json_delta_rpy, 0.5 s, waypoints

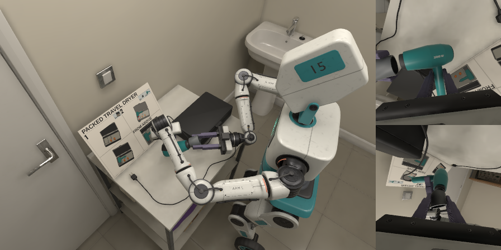R 454 136 173, 86 51 -1, -50 85 -13, 45. L 580 141 131, 8 -40 -91, 81 57 -17, 28. Base. Camera 220 748 1106, 26 -57 -78, -90 -43 2

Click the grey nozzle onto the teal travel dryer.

{"right": {"position": {"x": 8.5, "y": 4.2, "z": -13.4}, "rotation": {"roll": 4.2, "pitch": -5.6, "yaw": 1.6}, "grip": 0.28}, "left": {"position": {"x": -0.2, "y": 0.1, "z": 0.9}, "rotation": {"roll": 0.1, "pitch": 0.2, "yaw": 0.0}, "grip": 0.00}}
